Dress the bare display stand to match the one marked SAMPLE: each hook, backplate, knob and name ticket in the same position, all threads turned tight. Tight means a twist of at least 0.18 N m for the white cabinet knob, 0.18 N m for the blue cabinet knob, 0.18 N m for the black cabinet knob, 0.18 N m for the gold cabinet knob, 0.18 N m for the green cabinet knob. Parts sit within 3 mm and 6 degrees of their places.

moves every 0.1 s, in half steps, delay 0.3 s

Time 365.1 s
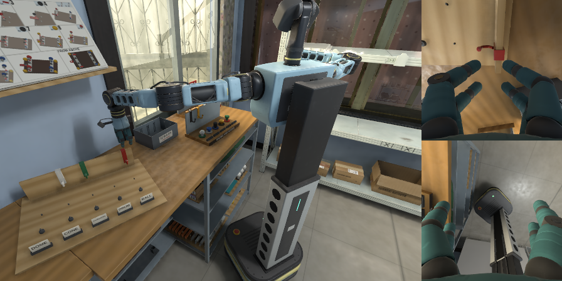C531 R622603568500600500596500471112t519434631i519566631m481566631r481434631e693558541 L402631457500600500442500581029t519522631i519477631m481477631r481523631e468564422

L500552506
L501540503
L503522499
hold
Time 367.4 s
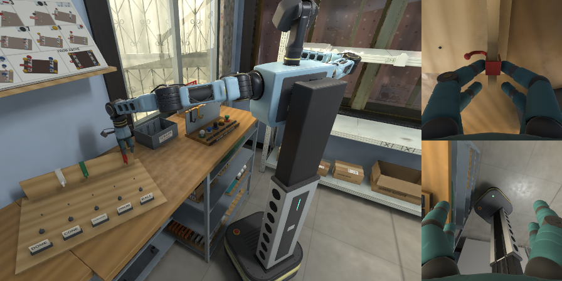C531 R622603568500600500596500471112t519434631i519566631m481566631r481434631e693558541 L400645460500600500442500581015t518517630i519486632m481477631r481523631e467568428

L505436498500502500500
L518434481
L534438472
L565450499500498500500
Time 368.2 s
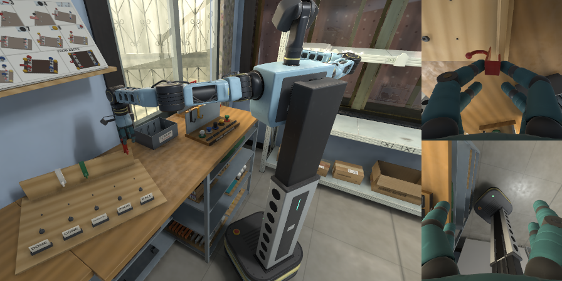C531 R622603568500600500596500471112t519434631i519566631m481566631r481434631e693558541 L407628458500600500442500581015t518517630i519486632m481477631r481523631e470562418

L603482612501492498500
L603482612501492498500
L603482612501492498500
L603482612501490498500
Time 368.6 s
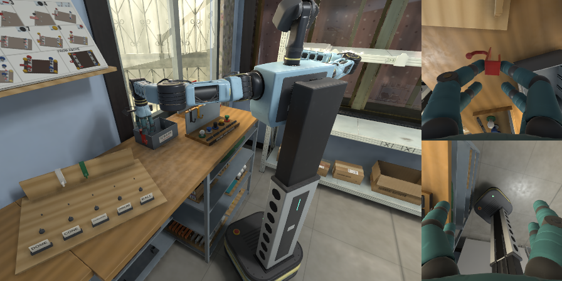C531 R622603568500600500596500471112t519434631i519566631m481566631r481434631e693558541 L425624476499600499438500578015t518517630i519486632m481477631r481523631e472561415

L601482611501490498500
L601482611501492498500e475518583
L601482611501492498500e480516593
L600480610503492499500e485510603
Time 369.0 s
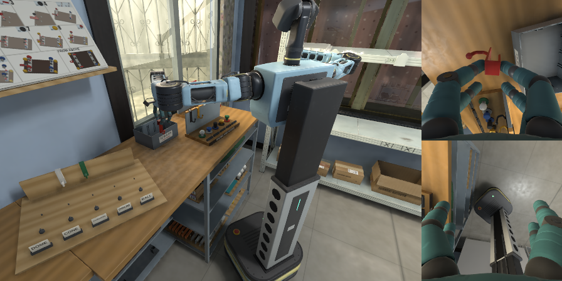C531 R622603568500600500596500471112t519434631i519566631m481566631r481434631e693558541 L443621497499600499433500575015t518517630i519486632m481477631r481523631e468563423

L600480610503492499500
L600480610503492499500
L600482608501492498500
L600482608500492500500
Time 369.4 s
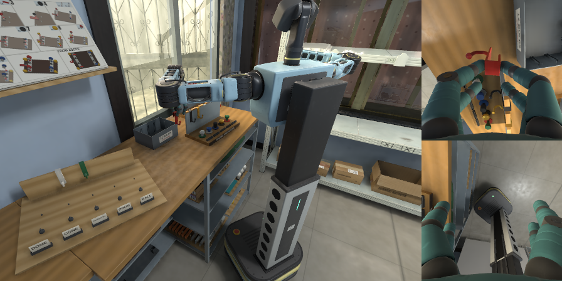C531 R622603568500600500596500471112t519434631i519566631m481566631r481434631e693558541 L461618517500600500430500571015t518517630i519486632m481477631r481523631e464566439

L600482608502492501500
L600480610502492501500
L598482608503492499500
L594482602502492501500
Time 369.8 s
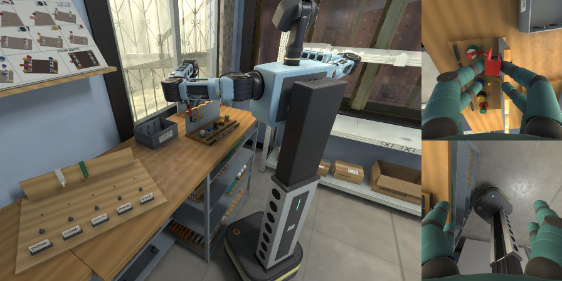C531 R622603568500600500596500471112t519434631i519566631m481566631r481434631e693558540 L479614538500600499426501567015t518517630i519486632m481477631r481523631e465568460

L587484593502492501500
L570486575
L550490555
L527494530503498499500
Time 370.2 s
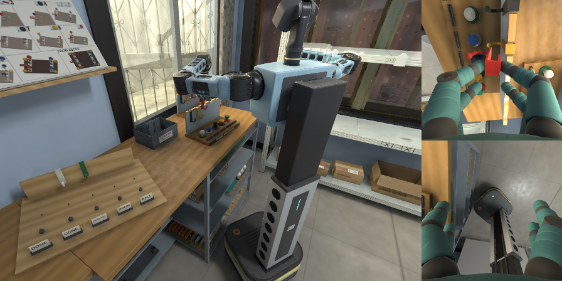C531 R622603568500600500596500471112t519434631i519566631m481566631r481434631e693558540 L496611557500600499423501563015t518517630i519486632m481477631r481523631e474568482

hold
hold
hold
L499498497502500501500
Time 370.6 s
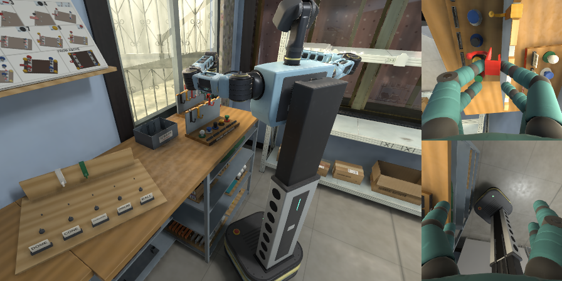C531 R623604569500600500596500471112t519434631i519566631m481566631r481434631e693558540 L505610567500600499421501562015t518517630i519486632m481477631r481523631e483566494

L499498497
hold
L497500497
L488504504
